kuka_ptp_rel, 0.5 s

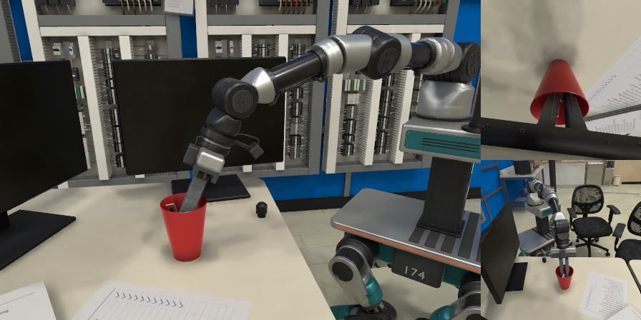R joints -73 79 -21 31 18 47 21, 355 745 77, 25 35 -90, -69 72 9, 14. Torso joints 176. Camera -124 1160 416, 58 -75 -31, -79 -61 -1

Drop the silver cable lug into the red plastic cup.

PTP_REL {A1 0.04, A2 0.19, A3 0.04, A4 -0.15, A5 -0.04, A6 -0.05, A7 0.04}
GRIP(0.0)
